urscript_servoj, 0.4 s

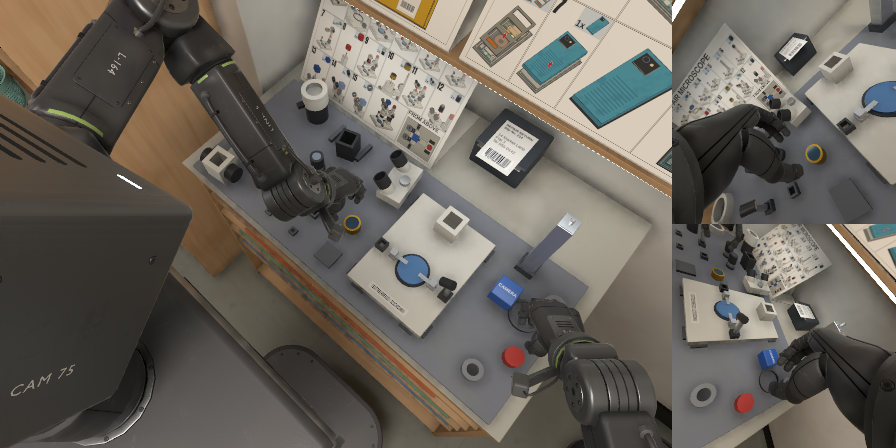R joints 14 67 -36 122 58 -49 3, 422 -232 169, 0 0 -100, 76 65 0, 23, tips 12 22 104, 18 58 105, 3 58 105, -10 58 102, -23 60 92. L joints 87 38 -133 126 20 -70 117, 411 136 124, -2 2 -100, -100 -2 2, 40, tips 13 -13 105, 20 -66 105, 6 -66 105, -8 -34 56, -18 -33 50. Torso joints 847. Base. Camera 144 -141 883, 28 32 -91, 68 -73 -5
servoj([0.2469, 1.1614, -0.6205, 2.1334, 1.0152, -0.8593, 0.0609]) # right
rq_move(181) # right
set_thumb([0.012, 0.022, 0.104]) # right
set_index([0.018, 0.058, 0.105]) # right
set_middle([0.003, 0.058, 0.105]) # right
set_ring([-0.010, 0.058, 0.102]) # right
set_little([-0.023, 0.060, 0.092]) # right
servoj([1.5218, 0.6564, -2.3185, 2.1936, 0.3514, -1.2189, 2.0457]) # left
rq_move(127) # left
set_thumb([0.013, -0.013, 0.105]) # left
set_index([0.020, -0.066, 0.105]) # left
set_middle([0.006, -0.066, 0.105]) # left
set_ring([-0.008, -0.034, 0.056]) # left
set_little([-0.018, -0.033, 0.050]) # left
set_torso([0.847])
set_base([0.000, 0.000, 0.0000])

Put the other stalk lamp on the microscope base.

servoj([0.2492, 1.1612, -0.6203, 2.1330, 1.0161, -0.8618, 0.0606]) # right
rq_move(180) # right
set_thumb([0.012, 0.021, 0.104]) # right
servoj([1.3895, 1.1311, -2.2208, 2.2194, 0.1718, -0.9858, 1.7447]) # left
set_thumb([0.013, -0.012, 0.105]) # left
set_ring([-0.008, -0.034, 0.055]) # left
